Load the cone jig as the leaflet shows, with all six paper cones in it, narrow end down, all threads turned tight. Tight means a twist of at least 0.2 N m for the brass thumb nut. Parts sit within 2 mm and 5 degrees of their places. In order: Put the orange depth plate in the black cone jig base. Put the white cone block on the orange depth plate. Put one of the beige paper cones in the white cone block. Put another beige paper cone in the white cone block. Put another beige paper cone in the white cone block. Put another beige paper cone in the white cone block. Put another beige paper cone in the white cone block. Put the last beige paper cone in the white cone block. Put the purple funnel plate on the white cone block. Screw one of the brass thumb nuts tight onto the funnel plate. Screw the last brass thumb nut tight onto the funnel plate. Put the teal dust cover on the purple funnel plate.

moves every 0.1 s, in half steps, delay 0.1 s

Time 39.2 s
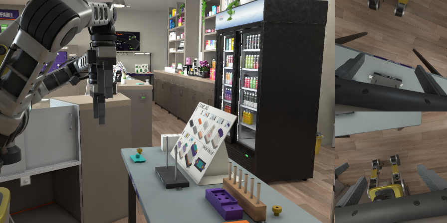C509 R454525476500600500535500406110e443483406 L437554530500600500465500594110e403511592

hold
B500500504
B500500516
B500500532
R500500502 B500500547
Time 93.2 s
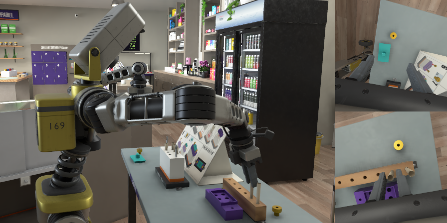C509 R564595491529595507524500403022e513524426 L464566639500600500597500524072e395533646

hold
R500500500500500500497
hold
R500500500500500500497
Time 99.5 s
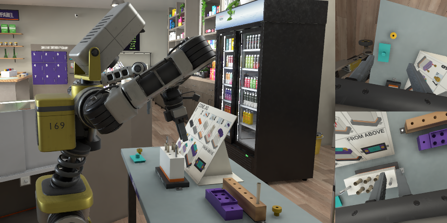C509 R515574543528596508525501403022e517496473 L464566639500600500597500524072e395533646

R565504420e497518410
R567504420
R567504422
R565506422
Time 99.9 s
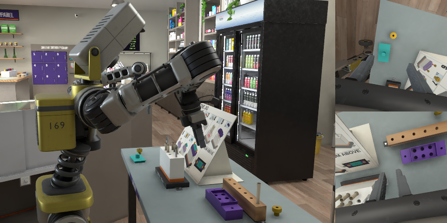C509 R529575525528596508525501403022e517501452 L464566639500600500597500524072e395533646

R567504420
R567504422
R567504422
R565504420
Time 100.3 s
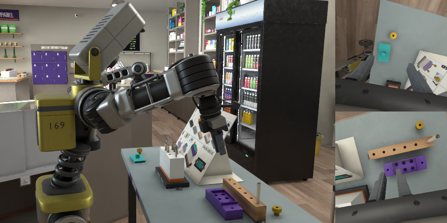C509 R544576508528596508525501403022e514510434 L464566639500600500597500524072e395533646

R565504420
R567506422
R562516429
R552534439e489540475
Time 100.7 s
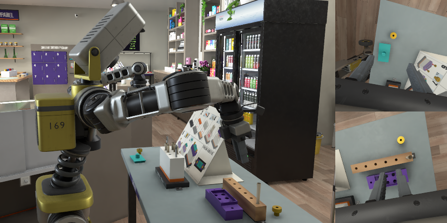C509 R558577491528596508525501403022e509517423 L464566639500600500597500524072e395533646

R535550456e495538484
R519558477
R508558492
R502554498
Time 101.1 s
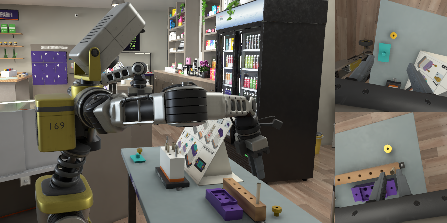C509 R566587481528596507525500403022e507524420 L464566639500600500597500524072e395533646

R500538500500500498500
R500516500
hold
R500500500
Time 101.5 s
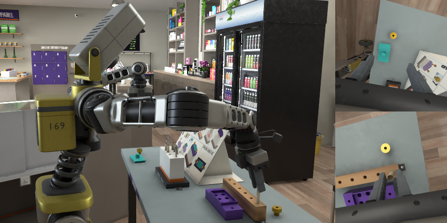C509 R567595481528596507525500403022e508527420 L464566639500600500597500524072e395533646

hold
R498500500500500500497
R498500500500500500496
hold
R500500500500500500497
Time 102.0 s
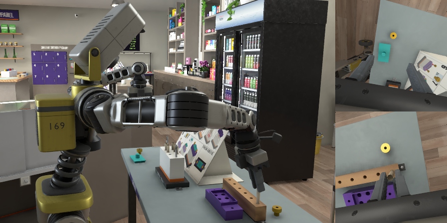C509 R566595481529596507525500403018e508527420 L464566639500600500597500524072e395533646

hold
R500500500500500500497
hold
R500500500500500500497
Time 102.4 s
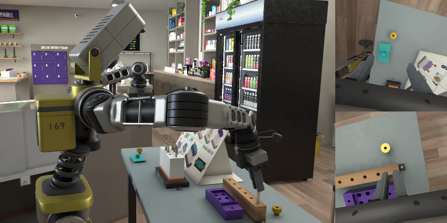C509 R566595481529596507525500403012e508527420 L464566639500600500597500524072e395533646

hold
hold
R500484500
R500458500
R500432502500500500496
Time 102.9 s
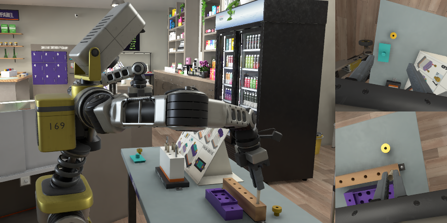C509 R566592481529596507525500403011e508526420 L464566639500600500597500524072e395533646

R498414504500500500509
R491408512
R479410525
R462422542
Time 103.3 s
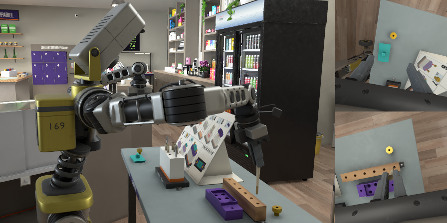C509 R565574482529595507525500403011e507523420 L464566639500600500597500524072e395533646

R449440559
R440458569
R436472574e516460537
R432480576
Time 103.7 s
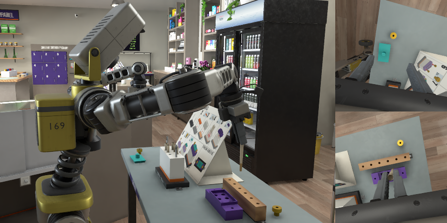C509 R553562495529595507524500403011e509517424 L464566639500600500597500524072e395533646

R431480578
R431480578
R432480576
R432480576e512452569
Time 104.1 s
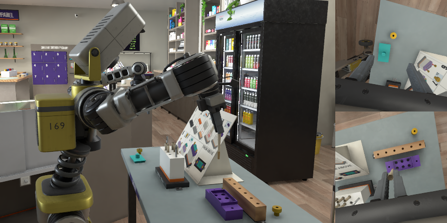C509 R538558512529596507524500403011e513508435 L464566639500600500597500524072e395533646

R431478578e508450575
R431480578500500500500e503454580
R432480576e499460582
R434480576e493462584
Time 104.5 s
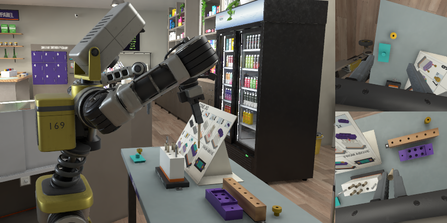C509 R523553529529595507524499403011e515498451 L464566639500600500597500524072e395533646

R434478576
R431484578
R431492578
R442516567
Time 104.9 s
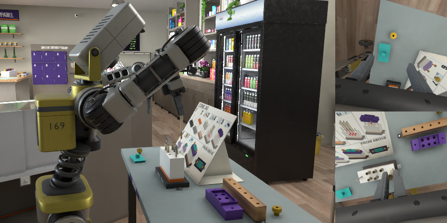C509 R508550546529595507524499403011e513490470 L464566639500600500597500524072e395533646

R457552548e492502566
R476572527e501512546
R491568510e509516527
R500544500
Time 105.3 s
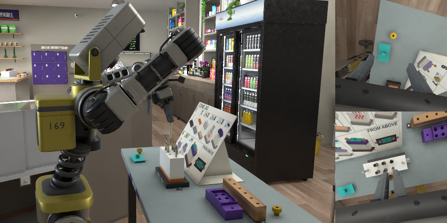C509 R500560555529596507524500403011e511490485 L464566639500600500597500524072e395533646

R500520498
hold
hold
hold
R500518500
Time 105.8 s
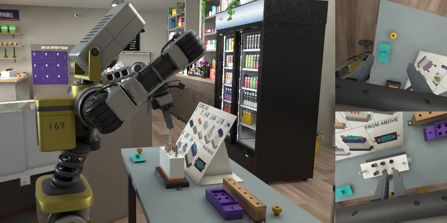C509 R500565555529596507524500403011e512492487 L464566639500600500597500524072e395533646

R500536500498502498500
R500552500
R500560500
R500568500
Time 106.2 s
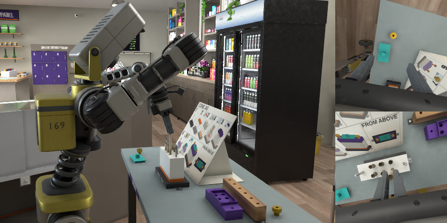C509 R500571555530595506523499403011e513494490 L464566639500600500597500524072e395533646

R500570500
R500558500e505520520
R500540500
R498520500
